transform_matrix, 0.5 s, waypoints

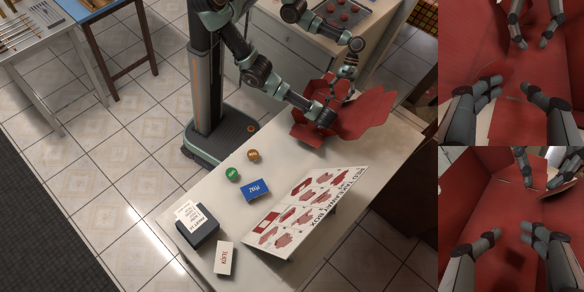R 522 -4 863, -12 64 -76, 93 34 14, 31, tips 0 -25 146, 12 23 146, -12 24 147. L 546 113 880, 20 -62 -76, -98 -18 -11, 29, tips 0 24 146, 12 -22 146, -12 -22 146. Base. Camera 587 -953 2024, -27 41 -87, 83 56 1
right matrix: -0.347 0.930 -0.123 0.522 0.686 0.341 0.643 -0.004 0.640 0.139 -0.756 0.863; gripper: 0.031; thumb: 0.000 -0.025 0.146; index: 0.012 0.023 0.146; middle: -0.012 0.024 0.147
left matrix: 0.068 -0.978 0.196 0.546 -0.763 -0.178 -0.621 0.113 0.643 -0.108 -0.759 0.880; gripper: 0.029; thumb: 0.000 0.024 0.146; index: 0.012 -0.022 0.146; middle: -0.012 -0.022 0.146
base: 0.000 0.000 0.000

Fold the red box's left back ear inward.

right matrix: -0.320 0.934 -0.156 0.514 0.692 0.343 0.636 -0.004 0.647 0.096 -0.756 0.851; gripper: 0.028; thumb: 0.000 -0.024 0.146; index: 0.012 0.023 0.147; middle: -0.012 0.019 0.148
left matrix: 0.066 -0.979 0.195 0.534 -0.762 -0.176 -0.624 0.159 0.645 -0.108 -0.757 0.888; gripper: 0.030; thumb: 0.000 0.024 0.145; middle: -0.012 -0.023 0.146
